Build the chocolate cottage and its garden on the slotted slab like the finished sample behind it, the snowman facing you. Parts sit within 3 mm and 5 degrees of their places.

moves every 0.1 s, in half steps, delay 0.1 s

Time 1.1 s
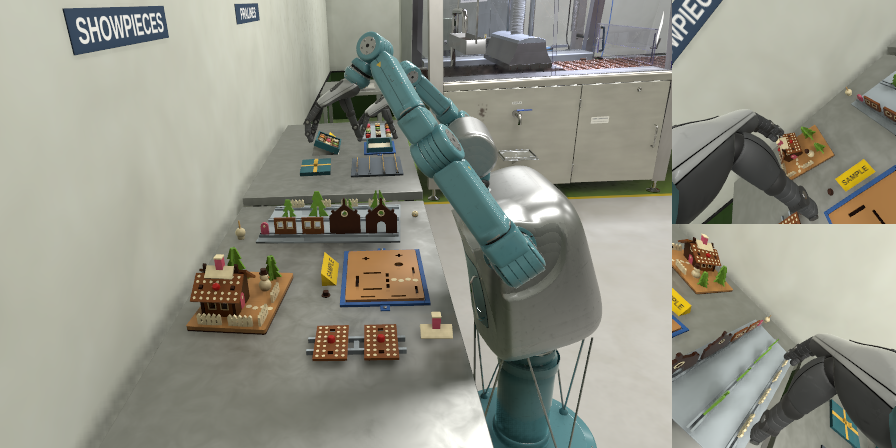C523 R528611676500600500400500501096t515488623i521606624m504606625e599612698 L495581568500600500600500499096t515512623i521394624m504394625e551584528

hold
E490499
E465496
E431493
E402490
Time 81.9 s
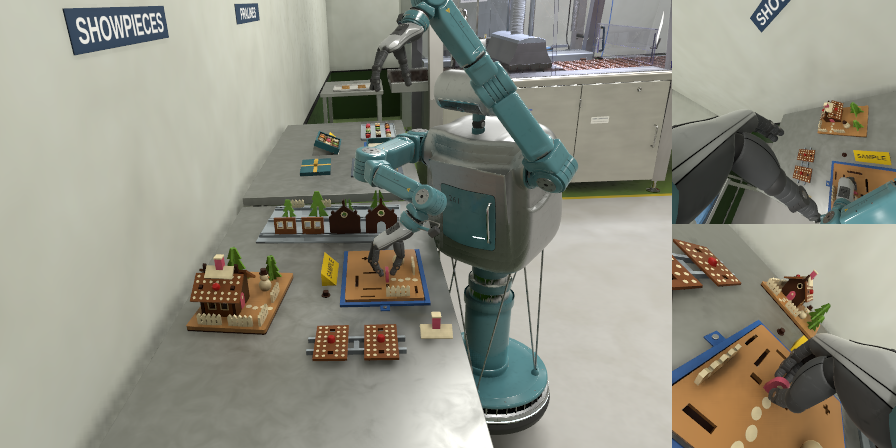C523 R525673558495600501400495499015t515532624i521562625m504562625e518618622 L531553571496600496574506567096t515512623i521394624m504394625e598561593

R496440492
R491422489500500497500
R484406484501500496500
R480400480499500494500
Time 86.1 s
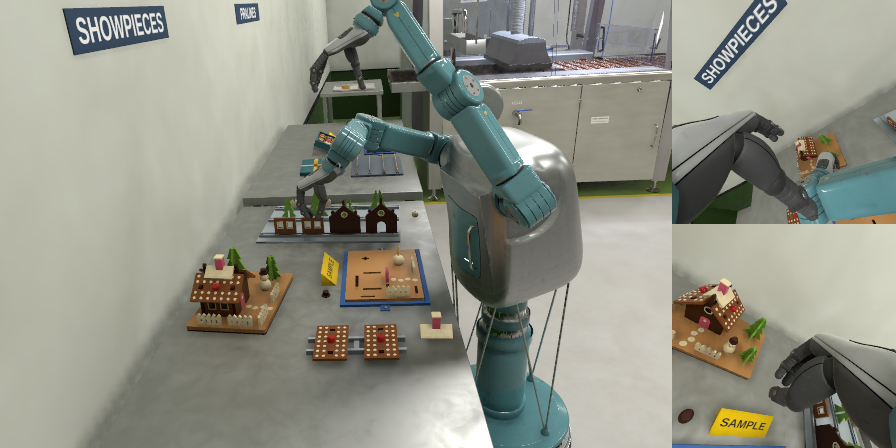C523 R478635572499600500408499540012t516534624i521562625m504561625e517594633 L499553575494600499598506520096t515512623i521394624m504394625e569561561

R499512594500462498500t500498501i500502501m500501501e482502633
R497512594500460498500t500494502i500502502m500502501
R499512594500460498500
R499512596500460498500m500501500
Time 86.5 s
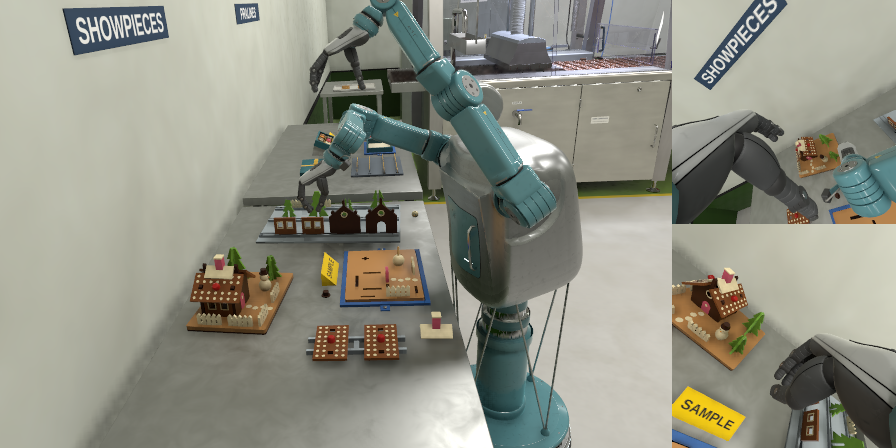C523 R478637591499600500401499514010t515536624i521561625m504560625e513593660 L499553575494600499598506520096t515512623i521394624m504394625e568561561

R499510596500460500500
R497510596500460500500
R497512596502460500500
R497512596502460498500
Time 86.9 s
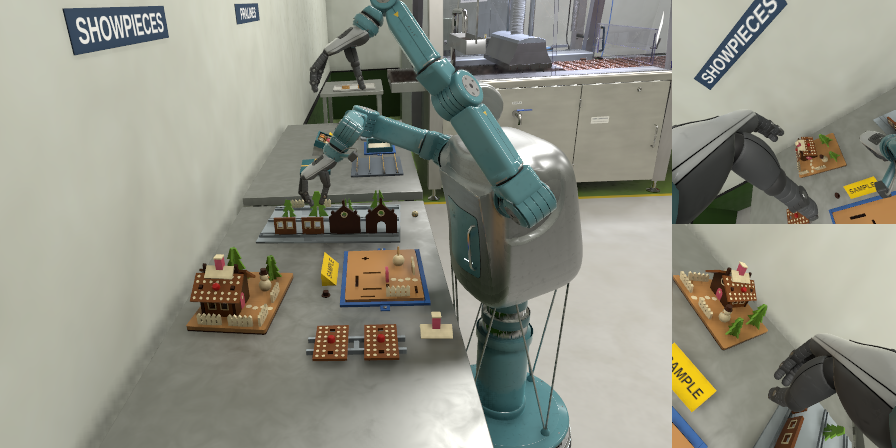C523 R478639611499600499401499485013t515533624i521561626m504561625e518600686 L499553575494600499598506520096t515512623i521394624m504394625e568561561

R499512594500460498500
R499510594500460500500
R499510596500460500500
R497510596500460500500
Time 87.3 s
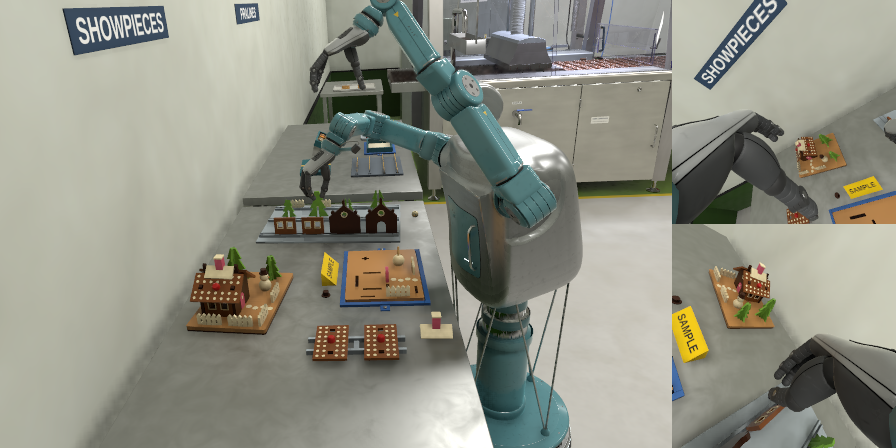C523 R478642630499600500410499457013t515532624i521561626m504561625e529608707 L499553575494600499598506520096t515512623i521394624m504394625e568561561

R497512596500460498500
R497512596502460500500
R497512596502460500500
R499512594502460500500
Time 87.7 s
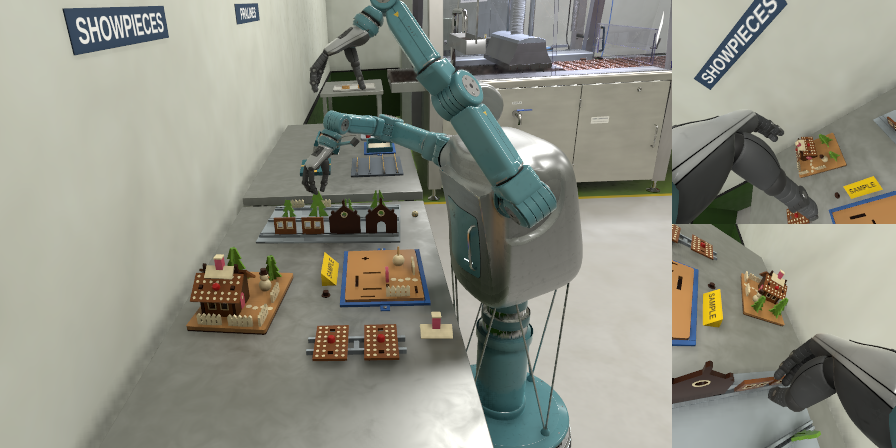C523 R477644650500600499425499434013t515532624i521561626m504561625e542615719 L499553575494600499598506520096t515512623i521394624m504394625e568561561

R499512594502460500500
R497512594500458500500
R497512596500458500500
R497512596502458500500e504496502
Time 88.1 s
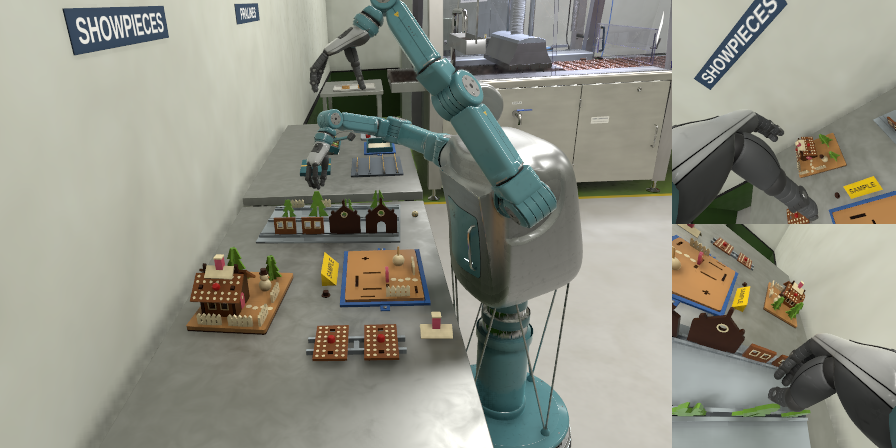C523 R477646670500600499447499415013t515532624i521561626m504561625e549618723 L499553575494600499598506520096t515512623i521394624m504394625e568561561

R499512594502460500500
R500514590502462500500
R498522582502464500500
R496536564502472500500
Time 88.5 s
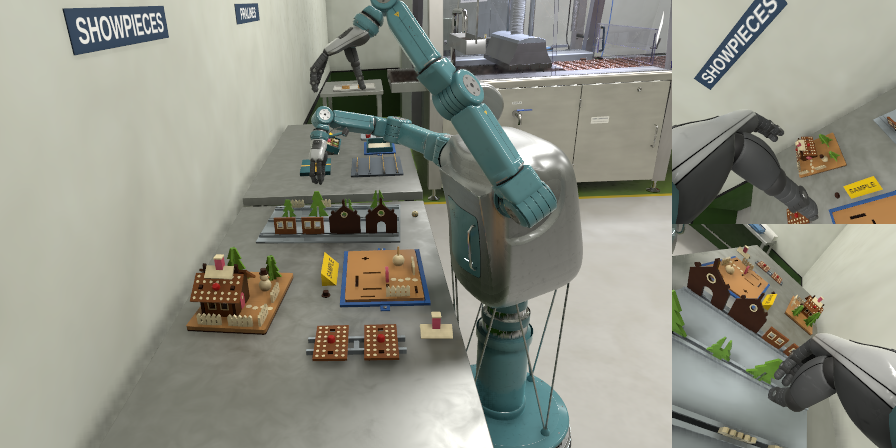C523 R477649690500600499473499404013t515532624i521561626m504561625e548617723 L499553575494600499598506520096t515512623i521394624m504394625e569561561

R498552546502480500500
R500562526502488500500
R499562512
R500552504
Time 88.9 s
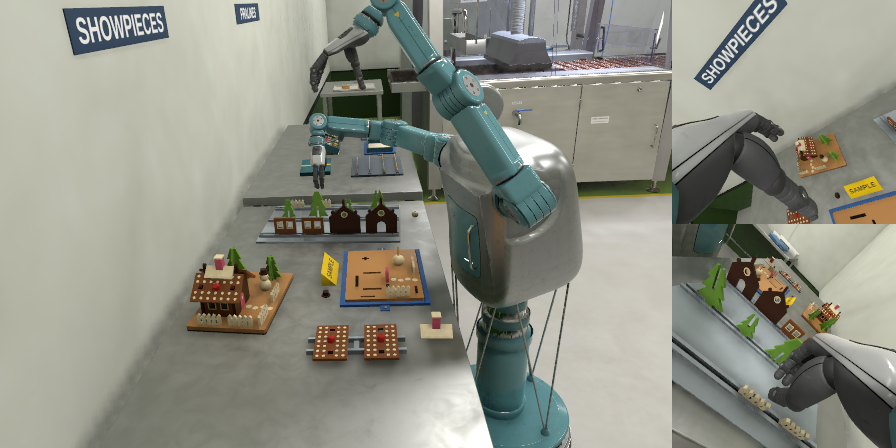C523 R477659700500600499489499401013t515532624i521561626m504561625e545619721 L499553575494600499598506520096t515512623i521394624m504394625e569561561

R500536502
R500518500
R500508498
hold
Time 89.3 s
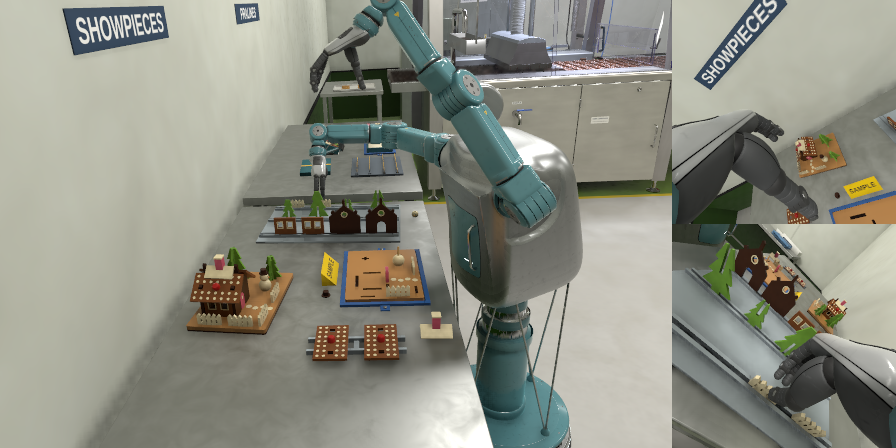C523 R477667701500600500489500401013t515532624i521561626m504561625e546621722 L499553575494600499598506520096t515512623i521394624m504394625e569561561

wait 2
R500500500
R500504500
R500514500500498500500
R500524500
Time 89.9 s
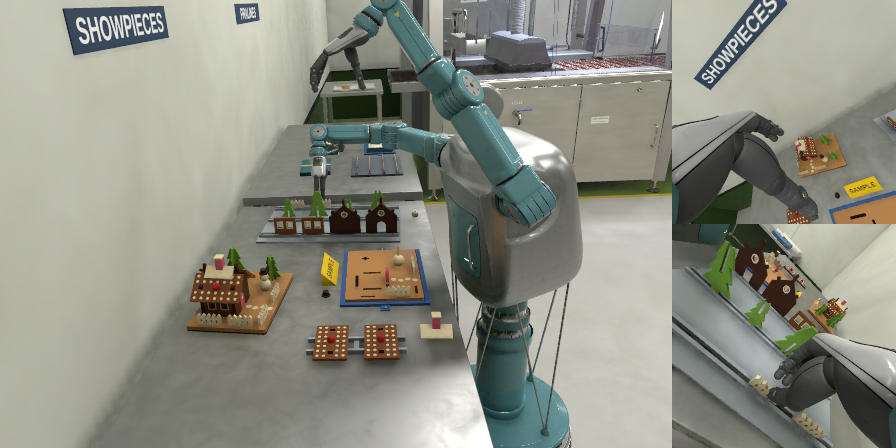C523 R477667701500600500489500401013t515532624i521561626m504561625e546621722 L499553575494600499598506520096t515512623i521394624m504394625e569561561

R500528498
R500528498
R500520500
hold
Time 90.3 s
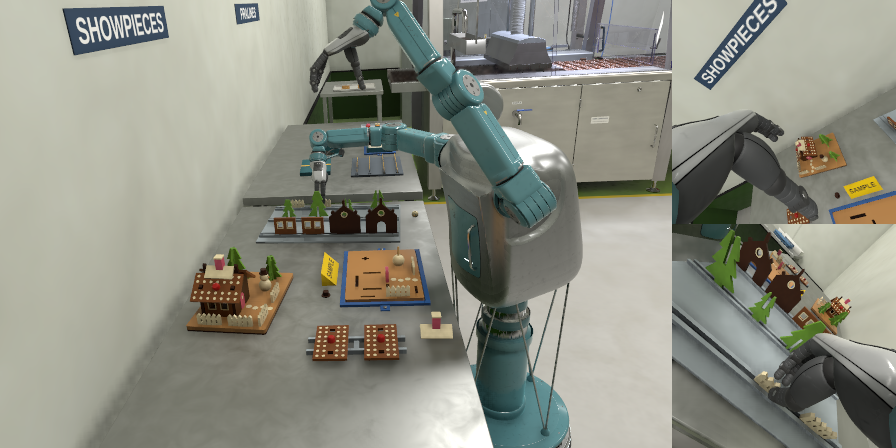C523 R477673700500600500490500401013t515532624i521561626m504561625e546623722 L499553575494600499598506520096t515512623i521394624m504394625e569561561

R500502500
hold
Rt500505500i500494500m500495500
hold
Rt500505500i500493499m500495500
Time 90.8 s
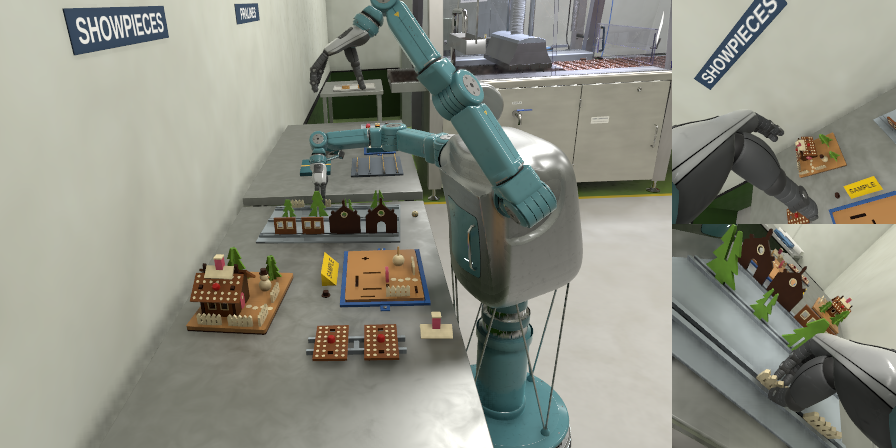C523 R477674700500600500490500401012t515533624i521560626m504560625e546623722 L499553575494600499598506520096t515512623i521394624m504394625e569561561

Rt500505500i500493499m500495500
Rt499500500i500498500m500495500
Rt500501500m500499500
Rt500506498i500497498m500499499
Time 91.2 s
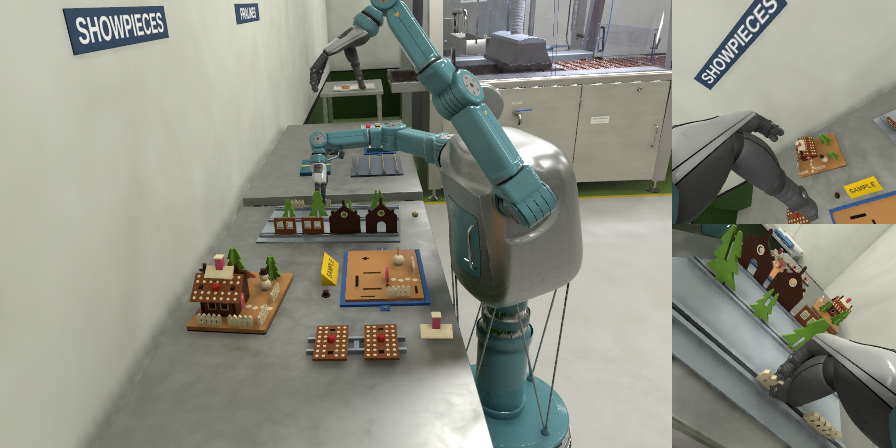C523 R477674700500600500490500401003t515536625i521554626m504554626e546623722 L499553575494600499598506520096t515512623i521394624m504394625e569561561

Rt501511496i500494497
Rt501513496i499492497m500497498
Rt501511496
hold
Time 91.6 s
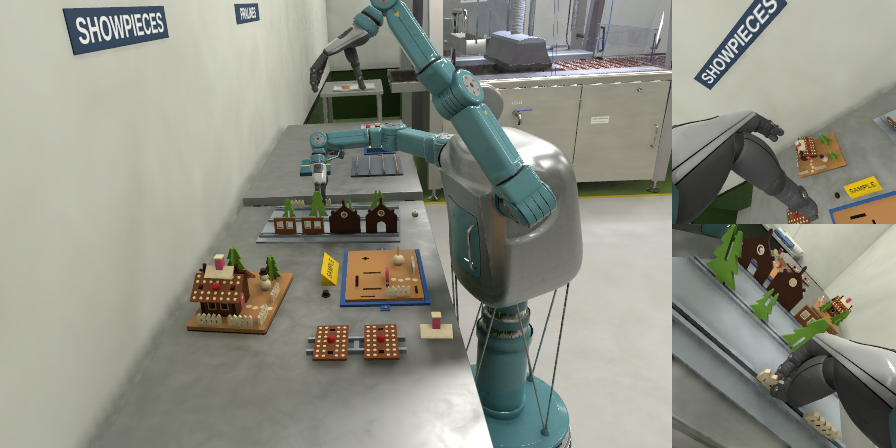C523 R477674700500600500490500401001t515538624i521554625m504555626e546623722 L499553575494600499598506520096t515512623i521394624m504394625e569561561

R500498500
R500492500
R500482500
R500476500
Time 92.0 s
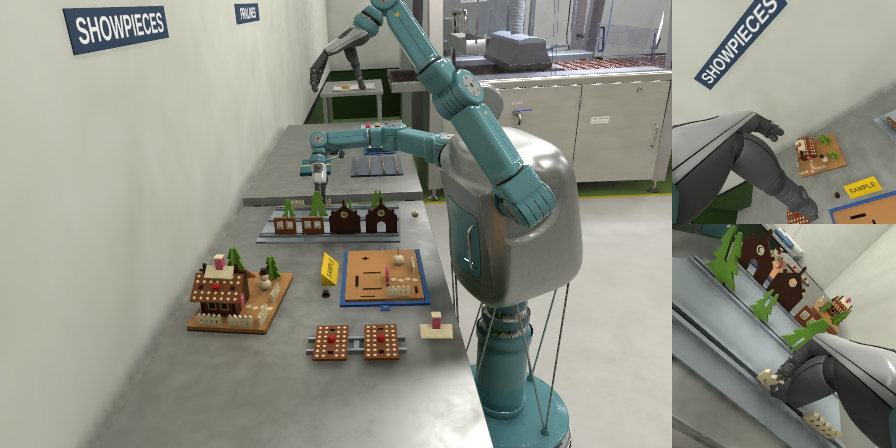C523 R477673700500600500490500401001t515538624i521554626m504555625e546623722 L499553575494600499598506520096t515512623i521394624m504394625e569561561

R500474500
R500480500
R500488500
hold
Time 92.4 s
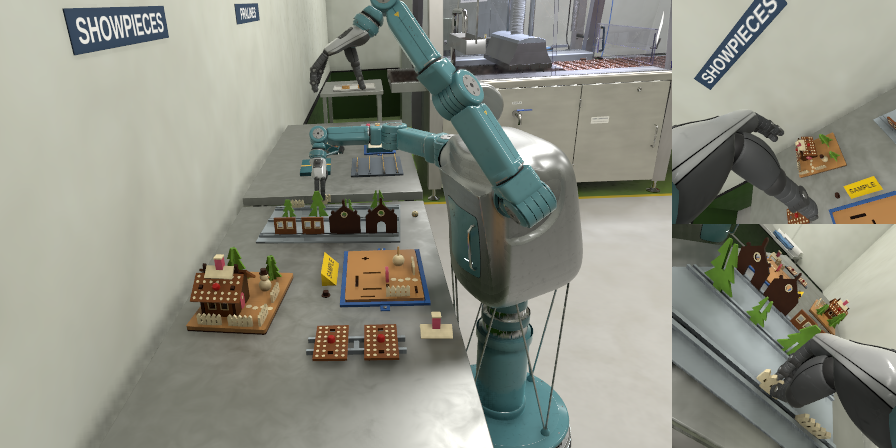C523 R477668701500600500490500401001t515538624i521554626m504555625e546622722 L499553575494600499598506520096t515512623i521394624m504394625e569561561

hold
hold
R500498500
R500494500
R500482500
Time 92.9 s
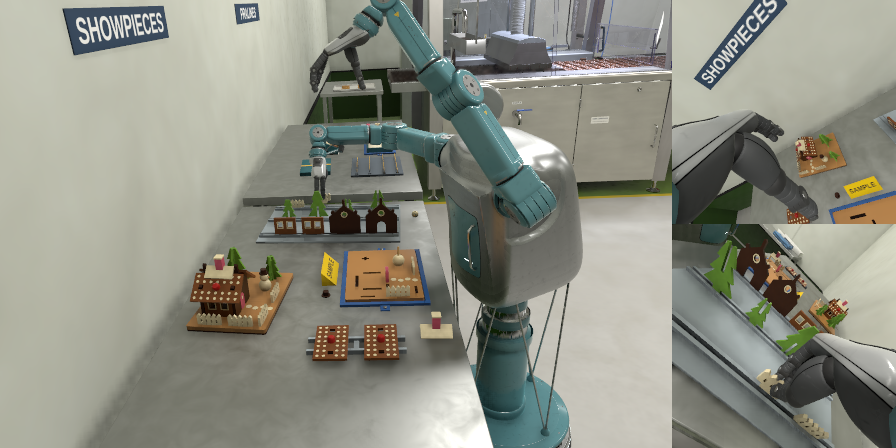C523 R477667701500600500490500401001t515538624i521554626m504555625e546622722 L499553575494600499598506520096t515512623i521394624m504394625e569561561

R500468500
R498450500
R500436500e492478497
R500428498
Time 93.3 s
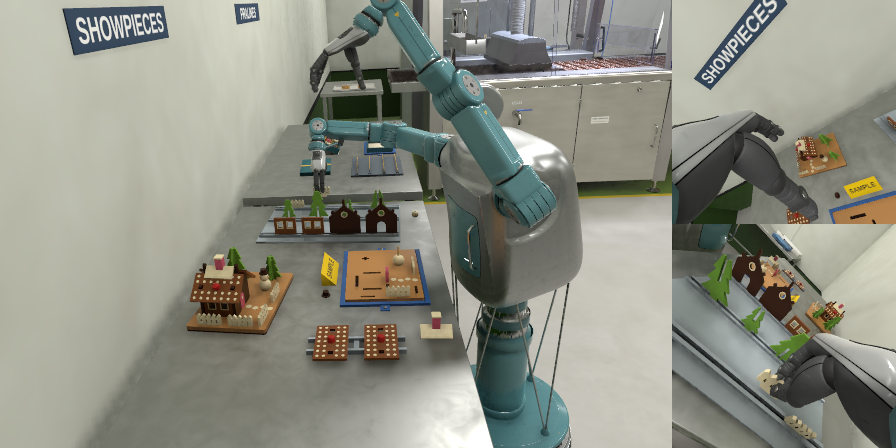C523 R477660700500600500490500401001t515538624i521554626m504555625e545620721 L499553575494600499598506520096t515512623i521394624m504394625e569561561

R500424496
R503432484500500498500
R507444469498500498500
R511462445496498498500
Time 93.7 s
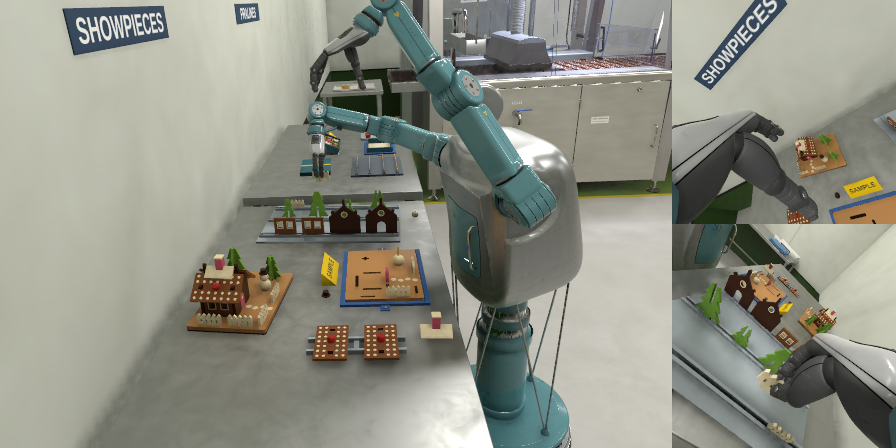C523 R477645698500600500490500401001t515538624i521554626m504555625e543616720 L499553575494600499598506520096t515512623i521394624m504394625e568561561

R515478423494498497500
R521490406492498497500
R524498396490498497500
R524502392490498497500e500498500
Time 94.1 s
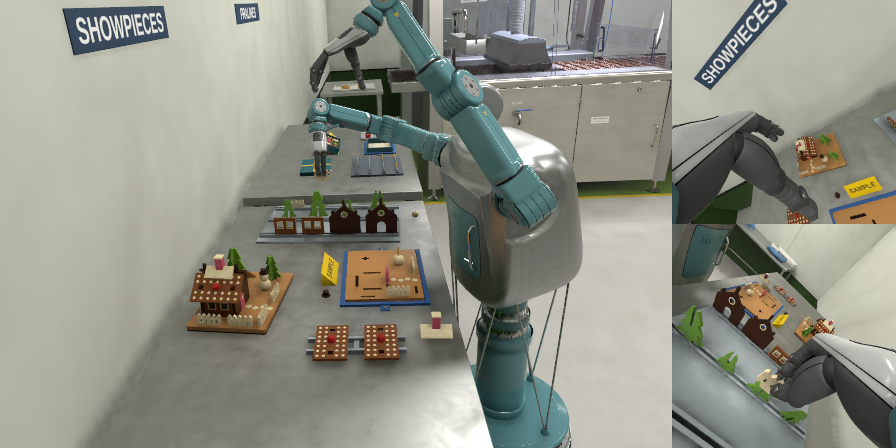C523 R481641681502600496491496400001t515538624i521554626m504555625e544616720 L499553575494600499598506520096t515512623i521394624m504394625e568561561

R522502390490498497500
R522500390490498497500
R524502390490498495500
R522502390490498495500
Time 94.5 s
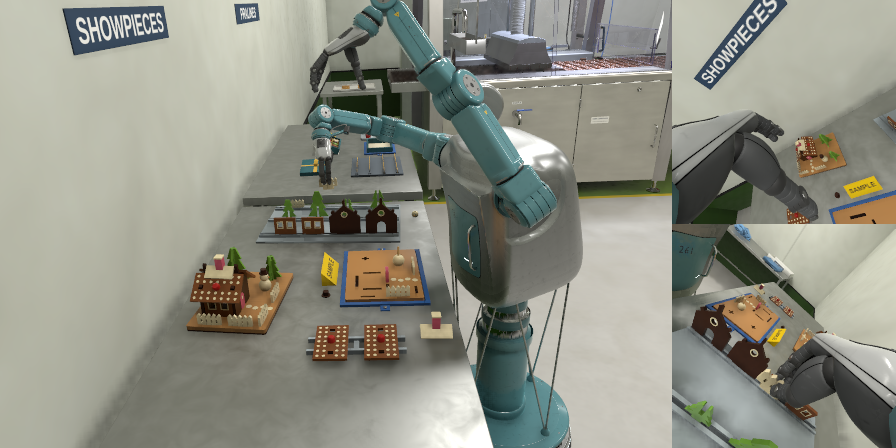C523 R485641658504599490492490401001t515538624i521554626m504555625e542615719 L499553575494600499598506520096t515512623i521394624m504394625e569561561

R522502392490500497500
R524502392490500497500e472494477
R524502392490498497500e466492473
R522500392490498497500e463492466
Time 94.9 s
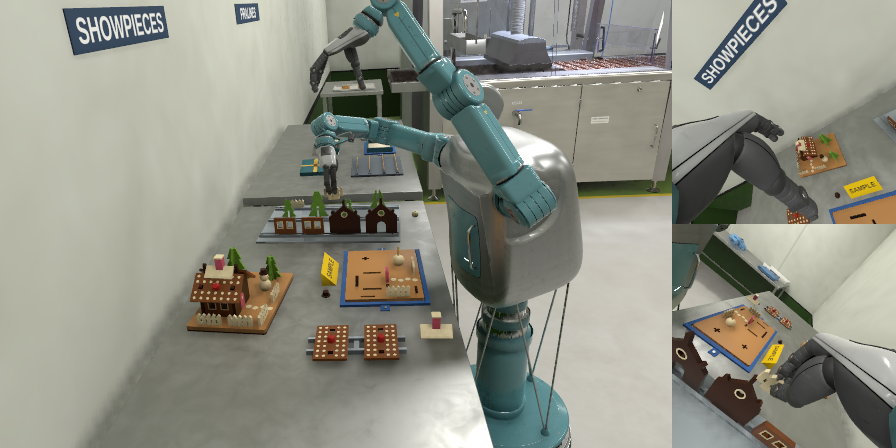C523 R490641635507598484493485401001t515538624i521554626m504555625e536615715 L499553575494600499598506520096t515512623i521394624m504394625e569561562

R522502390490498497500e460496460
R524502392490498497500e458496456
R524502392490498497500e456496450
R522502392490498497500e457494446
